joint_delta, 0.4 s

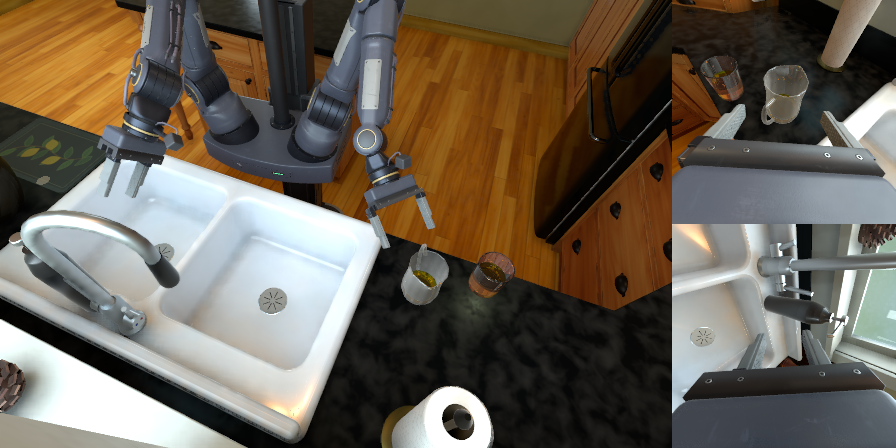R joints -64 33 -43 88 -41 45 150, 577 -84 246, 70 -25 -67, 67 -12 74, 53. L joints 6 2 -22 126 49 -27 126, 428 496 136, 62 58 -53, 69 -73 1, 110. Torso joints 518. Camera 908 455 779, -57 -15 -81, -28 96 2

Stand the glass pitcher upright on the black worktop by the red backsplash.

R501500500499500499499501 L490475508516541489458500
